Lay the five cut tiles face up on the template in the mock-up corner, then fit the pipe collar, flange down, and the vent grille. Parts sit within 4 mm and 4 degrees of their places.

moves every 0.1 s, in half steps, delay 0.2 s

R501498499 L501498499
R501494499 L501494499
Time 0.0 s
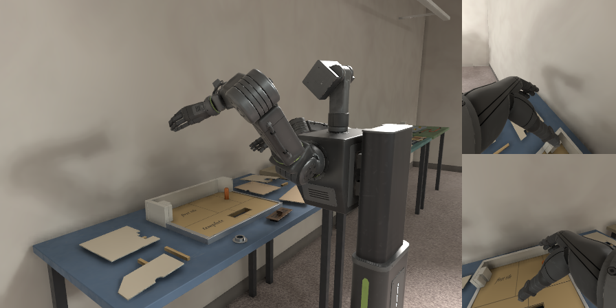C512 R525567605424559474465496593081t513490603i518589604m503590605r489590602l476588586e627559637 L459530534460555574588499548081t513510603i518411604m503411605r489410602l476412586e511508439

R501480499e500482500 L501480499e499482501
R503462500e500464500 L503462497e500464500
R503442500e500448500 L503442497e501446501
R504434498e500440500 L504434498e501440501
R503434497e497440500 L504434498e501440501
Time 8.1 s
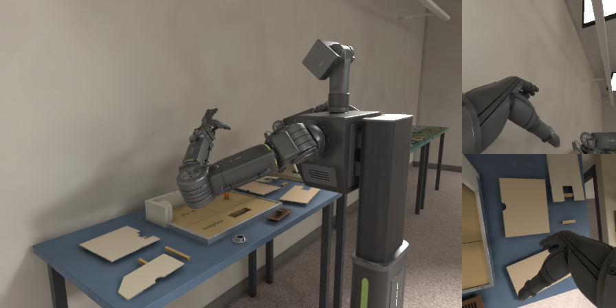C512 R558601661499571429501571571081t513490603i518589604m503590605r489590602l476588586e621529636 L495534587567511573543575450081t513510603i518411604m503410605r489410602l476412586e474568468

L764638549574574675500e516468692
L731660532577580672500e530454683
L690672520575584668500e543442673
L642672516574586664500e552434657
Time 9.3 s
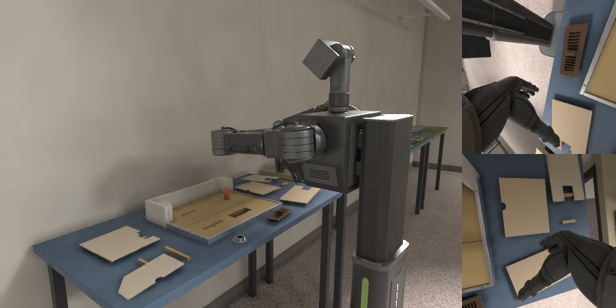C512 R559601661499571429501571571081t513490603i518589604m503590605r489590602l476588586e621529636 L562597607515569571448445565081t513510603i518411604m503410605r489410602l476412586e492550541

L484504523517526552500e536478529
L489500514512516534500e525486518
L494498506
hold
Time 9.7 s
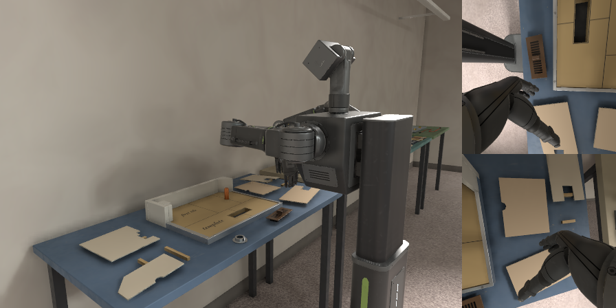C512 R559601661499571429501571571081t513490603i518589604m503590605r489590602l476588586e621529636 L558600613504562579495422562081t513510603i518411604m503410605r489410602l476412586e500543548

hold
L500498497500500500500
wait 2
B501501502
B504503508
B508507518
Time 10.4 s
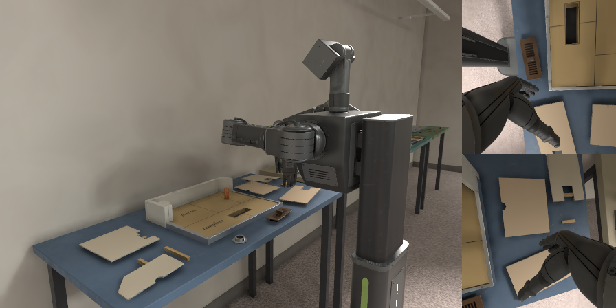C512 R559601661499571429501571571081t513490603i518589604m503590605r489590602l476588586e621529636 L558600614503560580500420560081t513510603i518411604m503410605r489410602l476412586e502542549

L496500496500500500500 B512512530
B517517540
B521521549
B524525557
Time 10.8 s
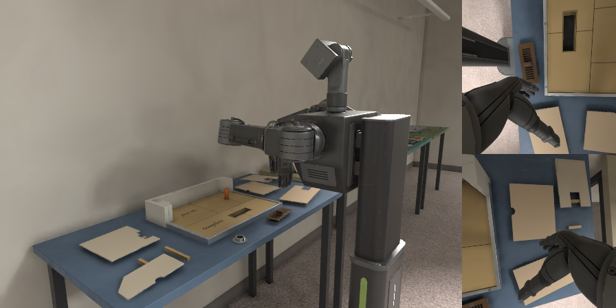C512 R548601659502571429497571571081t513490603i518589604m503590605r489590602l476588586e610529637 L549600612499560580497420560081t513510603i518411604m503410605r489410602l476412586e496542545

B527528565
B530530571
B531532576
B532534580
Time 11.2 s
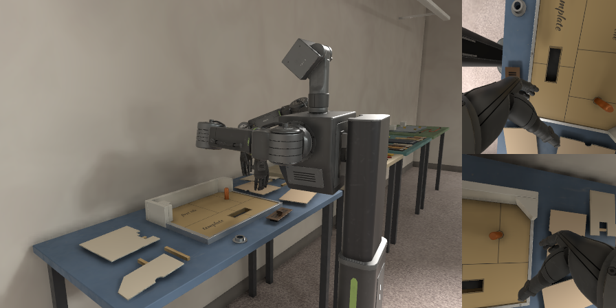C512 R510601649514571430486571569081t513490603i518589604m503590605r489590602l476588586e576529638 L519600603486560578488420559081t513510603i518411604m503410605r489410602l476412586e478542528

B533536582
B534536583
B534536583
B533535581
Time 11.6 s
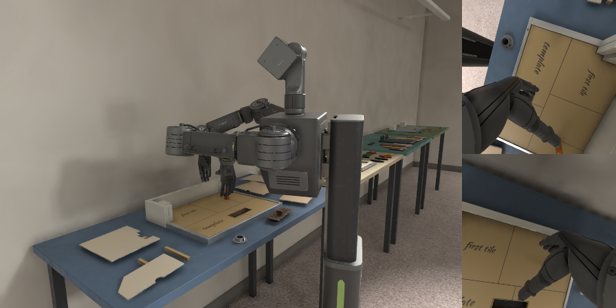C512 R462601625529571435471571564081t513490603i518589604m503590605r489590602l476588586e528529629 L481600582468560573474420555081t513510603i518411604m503410605r489410602l476412586e457542499

B531533577
B529531572
R506496499500500500500 B527528566
B525525559
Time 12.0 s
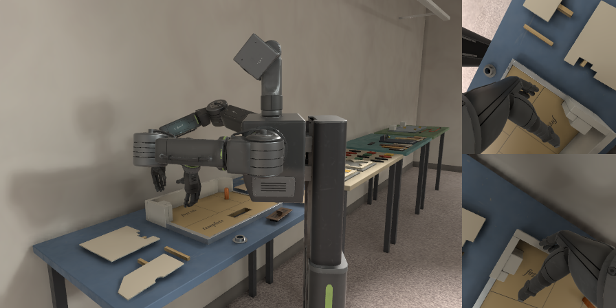C512 R418601588544571444457571556081t513490603i518589604m503590605r489590602l476588586e483529609 L447601551452560564462420547081t513510603i518411604m503410605r489410602l476412586e444542466

B522521550
B518517541
B513513532
B509509522
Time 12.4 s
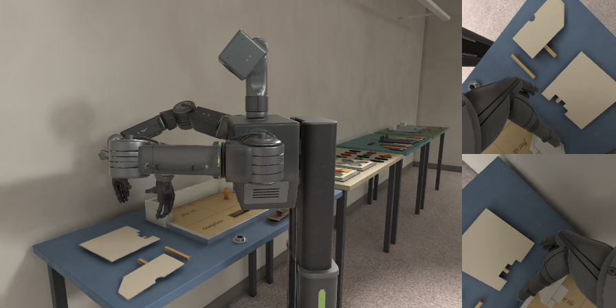C512 R393601556553570453448571547081t513490603i518589604m503590605r489590602l476588586e452529587 L427600524442560555455420540081t513510603i518411604m503410605r489410602l476412586e439542440

B504504510
hold
hold
hold
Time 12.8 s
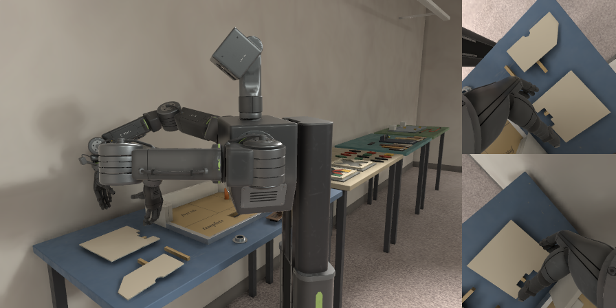C512 R384601541556571457444571543081t513490603i518589604m503590605r489590602l476588586e441529577 L421600512438560550452420536081t513510603i518411604m503410605r489410602l476412586e439542430

hold
hold
hold
hold
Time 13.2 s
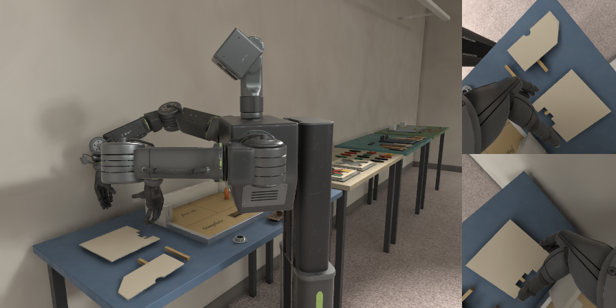C512 R385601543556570456444571543081t513490603i518589604m503590605r489590602l476588586e441529577 L421600513438560550452420537081t513510603i518411604m503410605r489410602l476412586e439542430

hold
R494524495t500504501i500496501m500496500r500496500l500497502 L494524495t500497501i500504501m500504500r500504500l500503502
R483550490t500509501i500491501m500490500r500491500l500493504 L483550490t500491501i500509501m500510500r500510500l500507504e502560496
R471582485500498500500t500511501i500488501m500488500r500488500l500491504 L471582487500498500500t500488501i500512501m500512500r500512500l500509504e505588489
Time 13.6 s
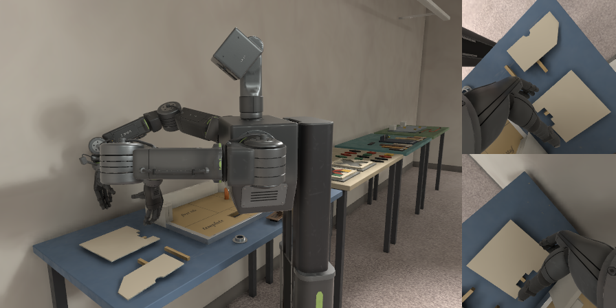C512 R385601542556570456444571543081t513490603i518589604m503590605r489590602l476588586e441529577 L421600513438560550452420537081t513510603i518411604m503410605r489410602l476412586e439542430

R464596484t500506500i500495500m500495500r500495500l500496502 L468596484t500494500i500505500m500505500r500505500l500504502e511606491
R468592484502498500500t500505500i500496500m500495500r500495500l500497501 L471592485t500496500i500504500m500504500r500504500l500503501e515598494
R475572487t500507501i500497500 L479572488t500497500e517582496
R487544493t500502500i500499500m500498500r500498500 L489546493t500487501i500507501m500505500e512554497
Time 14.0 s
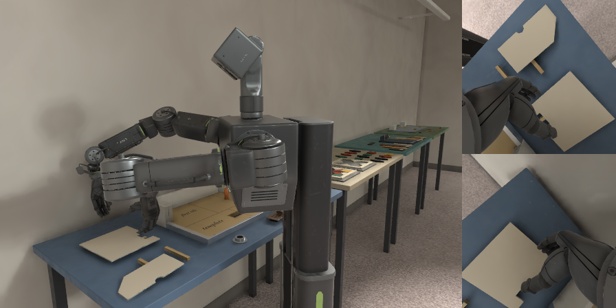C512 R381611541557570457445571543066t513500605i518578606m503579605r490579602l476580590e436535571 L417611511438561550452420536066t513500605i518422606m503421605r490421602l476420590e439553428

R496520496t500508500i500497500m500499500r500499500 Lt500497500i500501500m500501500
Rt500498500i500501500l501498501 Lt500502500
Li500497499m500499500
Rt500496500i500501500
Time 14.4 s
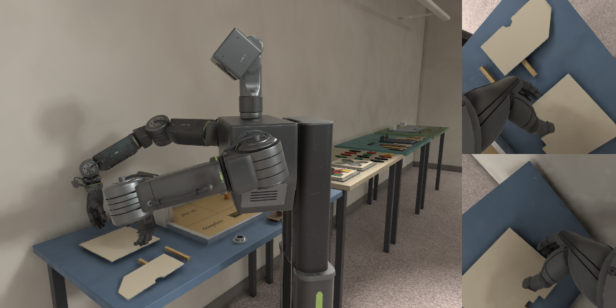C512 R377621539557570458444571543059t513505605i518576606m503577605r490577602l476579590e433541566 L414621510438561550452420536054t513492605i518426606m503424605r490423602l476421590e441563428

Rl500501500
hold
hold
L504496496
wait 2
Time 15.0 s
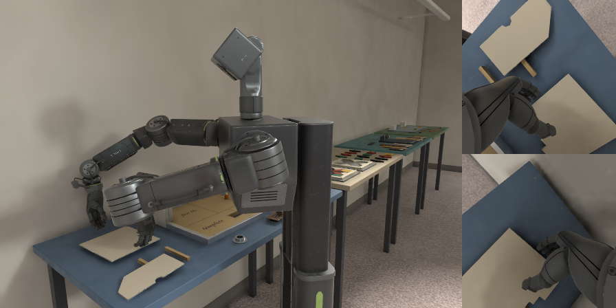C512 R377621539557571458444571543061t513503605i518576606m503576605r490577602l477578591e433541566 L414621510438560550452420536062t513498605i518423605m503424605r490423602l476421590e441564428

hold
hold
R507516495 L500516500
R507534493 L496534504e509528509
R509542493e497536492 L496544504e515544512
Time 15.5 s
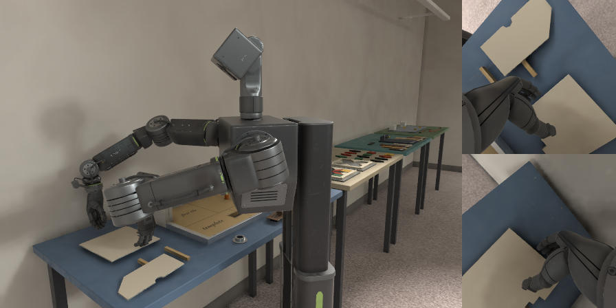C512 R377621539557571458444571543061t513503605i518576606m503576605r490577602l477578591e433541566 L414620510438560550452420536062t513498605i518423605m503424605r490423602l476421590e441563427

R507540495498500502500 L496542504e517546510
R507536495 L498536502
R509530495 L498530502
R511520491500500500500 L496520504
